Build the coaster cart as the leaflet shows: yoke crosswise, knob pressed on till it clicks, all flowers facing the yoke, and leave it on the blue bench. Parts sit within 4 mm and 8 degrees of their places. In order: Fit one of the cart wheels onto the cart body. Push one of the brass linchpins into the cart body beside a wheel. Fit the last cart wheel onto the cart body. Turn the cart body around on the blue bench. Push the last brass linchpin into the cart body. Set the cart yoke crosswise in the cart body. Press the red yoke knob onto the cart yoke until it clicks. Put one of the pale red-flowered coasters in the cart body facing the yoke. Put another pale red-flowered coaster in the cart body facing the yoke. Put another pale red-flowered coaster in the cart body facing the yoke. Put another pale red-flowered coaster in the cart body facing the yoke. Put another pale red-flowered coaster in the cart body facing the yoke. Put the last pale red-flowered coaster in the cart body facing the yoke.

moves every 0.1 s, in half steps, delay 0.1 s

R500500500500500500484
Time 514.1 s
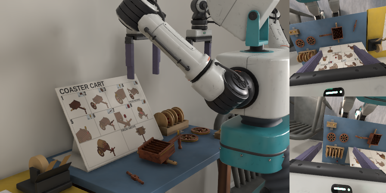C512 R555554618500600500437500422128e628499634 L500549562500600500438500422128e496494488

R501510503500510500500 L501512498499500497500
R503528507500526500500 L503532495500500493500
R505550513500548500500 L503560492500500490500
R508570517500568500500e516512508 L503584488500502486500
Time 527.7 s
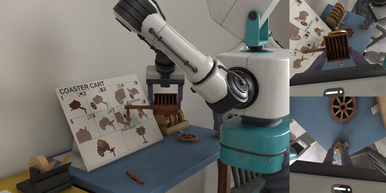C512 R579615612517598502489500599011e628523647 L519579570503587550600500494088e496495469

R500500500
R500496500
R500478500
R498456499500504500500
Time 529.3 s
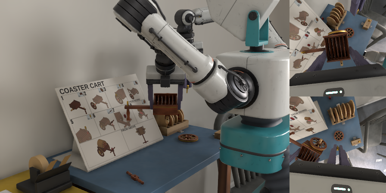C512 R537562598504600507596494526010e604489619 L519579570503587549600501494088e496495469

R419498474504556512500
R434540477503538509500
R461550479501520506500
R484538482501508503500
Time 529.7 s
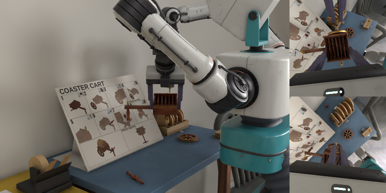C512 R523566593501600509600500494010e593489611 L519579570503587549600500494088e496495469

R497520491
hold
hold
R500500500
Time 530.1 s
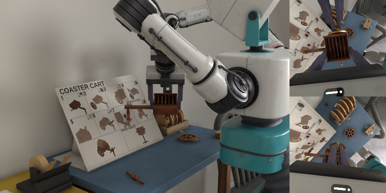C512 R522569591500600509600500493010e592489611 L519579570503587550600500494088e496495469

hold
R500504500
R502508501501500498500
R501510503
R501510503
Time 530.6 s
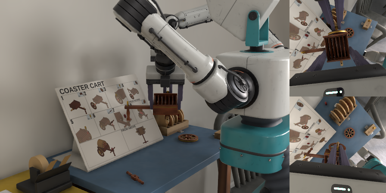C512 R522570592501600509600500493010e591490611 L519579570503587550600500494088e496495469

R501514503
R501518506
R501518506
R501516506
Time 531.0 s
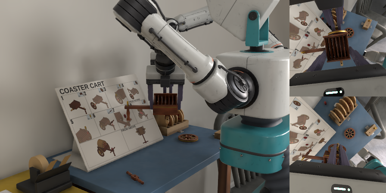C512 R523574593501600509600500493010e591491612 L519579570503587549600500494088e496495469

R501510503
hold
hold
R500500500500500500519
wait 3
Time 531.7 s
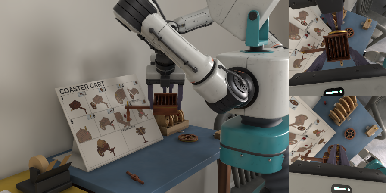C512 R523575593501600509600500493010e591491612 L519579570503587549600500494088e496495469

hold
hold
R500496500
R501476506
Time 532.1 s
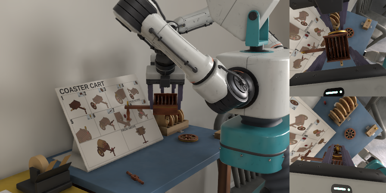C512 R523575593501600509600500493029e591491612 L519579570503587549600500494088e496495469

R504450512500500500540
R511426522496502502540
R523424530492506502540 L500498500499498497500
R540482534492508502540 L497498501498486489500
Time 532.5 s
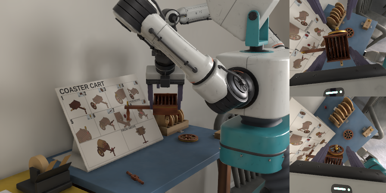C512 R525561598500600506600500491090e597489614 L519579570503587549600499495088e496495469

R550552534493508500522e547508541 L492498502497470476500
R547594527494506498500e534518540 L484498502494450459500
R540608520 L479498503490436450500
R537614513498502499500 L477498501487430445500
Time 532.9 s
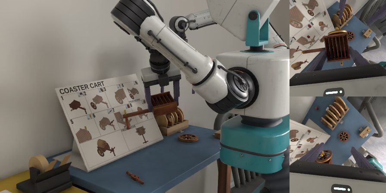C512 R535578604500600502599500487112e605492623 L516579570511588547591473530088e494497468

R537614513497502501500e506546548 L478496504485428444500
R536612515497502501500e506560555 L478496504482426444500e484520502
R534606514e504566551 L479496503478426447500e483522503
R523584508e499558540 L477496501475428447500e482524505
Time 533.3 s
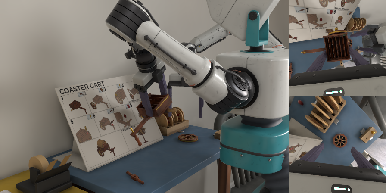C512 R543603607500600500599500486112e606504634 L511578571523587544542450576088e491501469

R512556503500502500500e498546528 L477496501475428447500e484522506
R504528501 L477496501473428448500e486522507
R502508501500500500500 L477496501469430450500e488518511
L477496501466432450500e487518515
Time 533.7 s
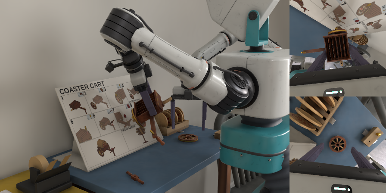C512 R545611607500600500599500485112e605511638 L506577571535584541475466591088e487506470

L479496503467436453500e490514515
L483496503473450465500e490516510
L490498500480466477500e493514507
L496498499489482488500
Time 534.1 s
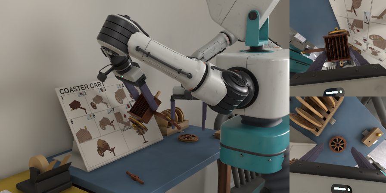C512 R545611607500600500599500485112e605511638 L502577572543582538436498577088e485510473

hold
hold
R500514500 L500500500499498502500
R500530500
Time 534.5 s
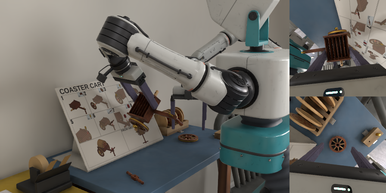C512 R545612608500600500599500485112e605511638 L502577572543582538434500575088e485509473

R500538500e490528510
R501540498e493540517
R501536498
R500526500499500502460 L500498500498500499500
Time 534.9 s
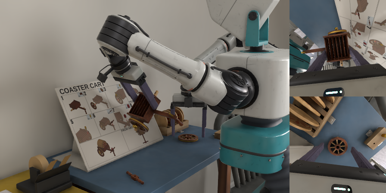C512 R545621607500600500599500485112e602518640 L502577572543582538434500575088e485509473

R500512500499500502460 L499500497
R500504500500500500460
R500500500500500500460
R500500500500500500481 L500498500
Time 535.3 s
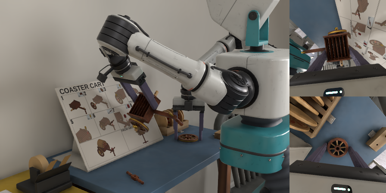C512 R545622607500600500599500485083e602519640 L502577572543582538434501575088e485509473

hold
R500496500
R500476500
R498454499
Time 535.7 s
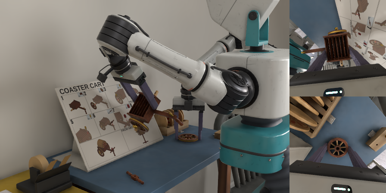C512 R545620607500600500599500485083e603518640 L502577572543582538434501575088e485509473

R493432496498500503500
R485416490492500509500
R470404477483500518500
R455400467478500526500
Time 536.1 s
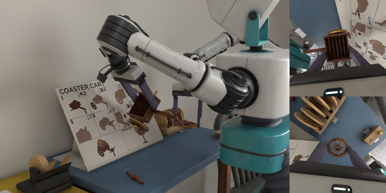C512 R541602605492599493599507485083e611513641 L502577572543582538434500575088e485509473

R447400464475500529500
R447398464474500528500e534496504
R449398465474500528500e529498503
R449396465474500531500e524502504
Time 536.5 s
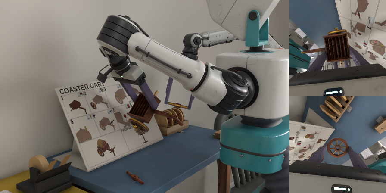C512 R530579597471592474595525482083e619512642 L502577572543582538434501575088e485509473

R449396465474500531500
R450404466476500528500
R455442467481500521500
R461482469488500514500
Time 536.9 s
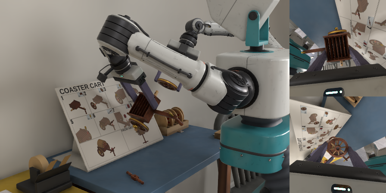C512 R519560589454579460589540476083e620513642 L502577572543582538434500575088e485509473

R471510475494500505500
R481522485
R490516493
hold
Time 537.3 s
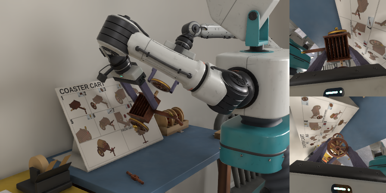C512 R514563585452577458588541475083e616514642 L502577572543582538434501575088e485509473

hold
R495508497
R490516493
R490518490
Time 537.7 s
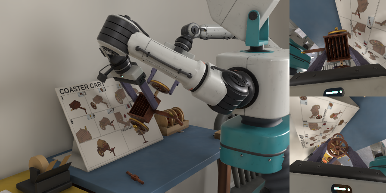C512 R513565585452577458588541475083e615514642 L502577572543582538434500575088e485509473

R491516492
R488520489
R485524487
R484526484
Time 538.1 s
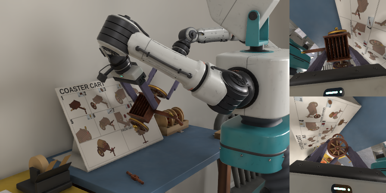C512 R510569582452577458588541475083e611515642 L502577572543582538434500575088e485509473

R484526484
R490516490
hold
hold
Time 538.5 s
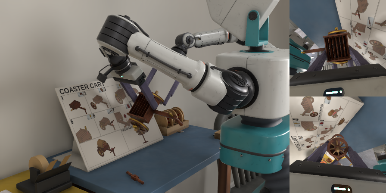C512 R508573580452577458588541475083e608516641 L502577572543582538434500575088e485509473

hold
R500500500500500500521
hold
hold
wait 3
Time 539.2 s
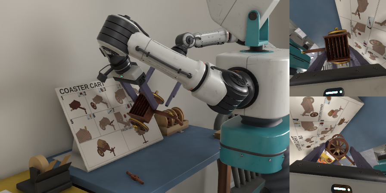C512 R508573580452577458588541475104e608516641 L502577572543582538434500575088e485509473

R502498501
R510484510
R524468518502498501460 L501500498501502503500
R545466530507490500460 L504502493499514509500
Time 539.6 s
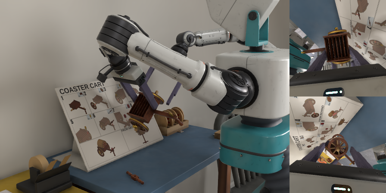C512 R510569582452577458588541476104e611515642 L502577572543582538434500575088e485509473

R562478540516482498460 L510506490494528515500
R581512545527466499500 L516512484491546520500
R594544547537452496460e547510510 L518516476489562527500
R596558548541446494461 L523518477491570528500
